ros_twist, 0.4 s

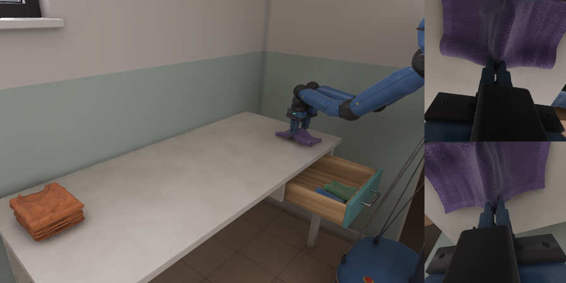R 636 -79 864, 5 -1 -100, 99 -10 5, 9. L 647 29 863, 5 -1 -100, -99 10 -5, 8. Base. Camera -121 1495 1484, 63 -67 -40, -72 -69 2

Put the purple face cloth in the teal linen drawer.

right_twist: {linear: {x: -0.023, y: 0.004, z: 0.131}, angular: {x: -0.02, y: -0.26, z: 0.02}}
right_gripper: {position: 0.006}
left_twist: {linear: {x: -0.027, y: 0.006, z: 0.130}, angular: {x: -0.02, y: -0.23, z: 0.04}}
left_gripper: {position: 0.005}
cmd_vel: {linear: {x: 0.000, y: 0.000}, angular: {z: 0.000}}
